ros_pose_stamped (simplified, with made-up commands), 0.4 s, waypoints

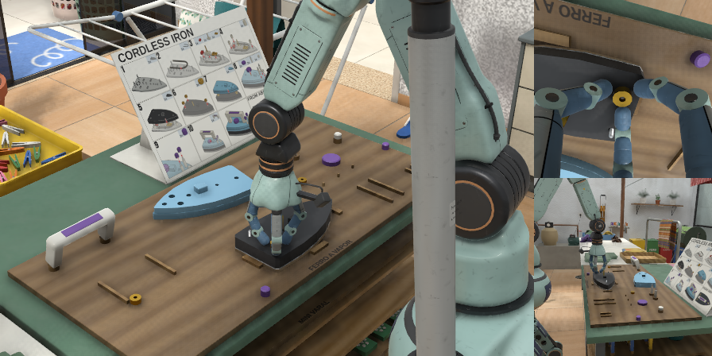R 324 58 64, 0 0 -100, 30 95 0, 26, tips 0 -21 146, 18 10 146, -18 10 146. Base. Camera -476 990 912, 57 -65 -50, -75 -66 0
pose: {position: {x: 0.3245, y: 0.0584, z: 0.0640}, orientation: {x: 0.150, y: 0.989, z: 0.000, w: 0.002}}
gripper: {position: 0.0261}
thumb: {thumb_x: 0.0000, thumb_y: -0.0210, thumb_z: 0.1461}
index: {index_x: 0.0184, index_y: 0.0104, index_z: 0.1460}
middle: {middle_x: -0.0184, middle_y: 0.0104, middle_z: 0.1462}
base: {forward: 0.0000, left: 0.0000, turn_left: 0.000}

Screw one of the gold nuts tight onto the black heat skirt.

pose: {position: {x: 0.3245, y: 0.0582, z: 0.0635}, orientation: {x: -0.295, y: 0.956, z: -0.003, w: 0.002}}
gripper: {position: 0.0258}
thumb: {thumb_x: 0.0000, thumb_y: -0.0203, thumb_z: 0.1461}
index: {index_x: 0.0177, index_y: 0.0107, index_z: 0.1459}
middle: {middle_x: -0.0177, middle_y: 0.0105, middle_z: 0.1462}
